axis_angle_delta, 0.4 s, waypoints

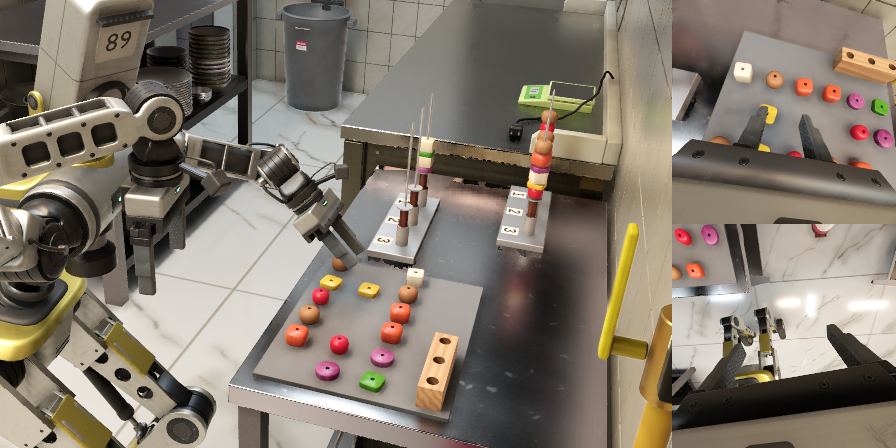R 279 -292 277, 0 0 -100, 0 -100 0, 110. L 497 89 102, 70 -11 -71, -15 -99 0, 44. Base. Camera 603 -1158 812, -10 88 -46, 99 14 5

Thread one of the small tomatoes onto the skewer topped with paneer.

right position: 0.0 0.0 0.0; rotation: 0.97 0.25 0.02 0.1
left position: 0.0 -15.8 -2.5; rotation: -0.45 -0.43 -0.78 0.1
base: 0.0 0.0 0.0
